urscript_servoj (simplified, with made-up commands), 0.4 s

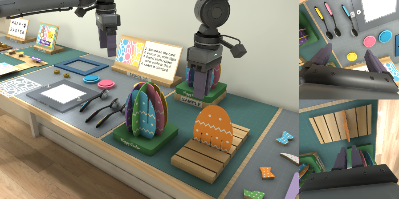R joints 72 17 -108 89 -69 -15 42, 406 -68 173, -4 -2 -100, -87 -50 4, 17. L joints -29 -4 9 131 7 -101 -16, 254 299 204, 0 0 -100, 0 100 0, 94. Torso joints 772. Base. Camera 14 -620 491, 36 81 -46, 92 -39 1
right: servoj([1.2638, 0.2892, -1.8815, 1.5518, -1.2011, -0.2592, 0.7379])
right: rq_move(209)
left: servoj([-0.5135, -0.0628, 0.1590, 2.2837, 0.1202, -1.7686, -0.2872])
left: rq_move(0)
set_torso([0.772])
set_base([0.000, 0.000, 0.0000])

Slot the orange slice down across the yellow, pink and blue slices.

right: servoj([1.2016, 0.2549, -1.9345, 1.4368, -1.1085, -0.2615, 0.6621])
left: servoj([-0.5139, -0.0637, 0.1590, 2.2799, 0.1204, -1.7642, -0.2877])
set_torso([0.773])
set_base([0.000, 0.000, 0.0004])
